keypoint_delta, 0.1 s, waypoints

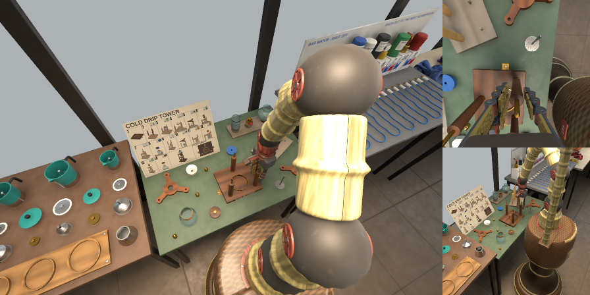R 170 831 435, 0 100 0, 47 0 -88, 32. Base. Head -23 55. Camera 962, 0 82 57, 100 0 0

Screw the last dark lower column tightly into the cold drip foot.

R500499500484501494514501506 B500499500
